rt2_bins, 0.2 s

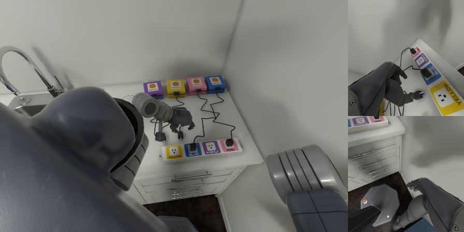R 213 -195 59, -45 29 -84, 89 10 -44, 96, tips 15 -12 123, 21 106 124, 4 106 125, -13 107 122, -28 104 102. L 364 312 121, 16 7 -98, -84 53 -10, 27, tips 15 -17 124, 15 -76 125, 6 -43 74, -10 -40 66, -21 -39 59. Base. Head 48 51. Camera 83 58 678, 42 47 -78, 74 -67 0

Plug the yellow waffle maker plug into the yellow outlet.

0 128 128 128 128 128 128 0 128 128 128 128 128 128 128 128 128 128 128 128 128 128 128 135 141 121 100 150 119 183 128 128 128 128 128 128 128 128 128 128 128 128 128 128 128 128 128 128 128 128
